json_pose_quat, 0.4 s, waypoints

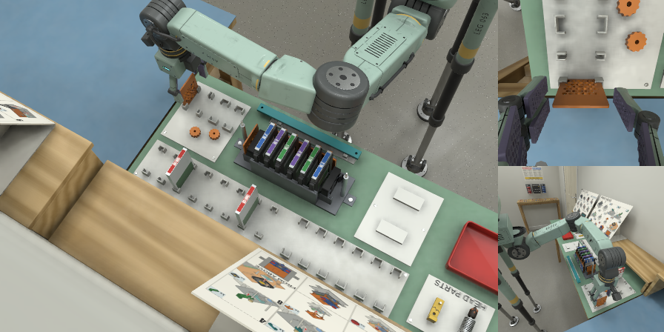R 508 -434 79, 0 0 -100, 99 -14 0, 72. Base. Camera 1029 35 1146, -33 -22 -92, -39 92 -9
{"arm": {"position": [0.508, -0.434, 0.079], "rotation": [0.000, -0.756, -0.654, 0.001], "gripper": 0.072}, "base": [0.000, 0.000, 0.000]}

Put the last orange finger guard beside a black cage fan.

{"arm": {"position": [0.508, -0.435, 0.079], "gripper": 0.032}}
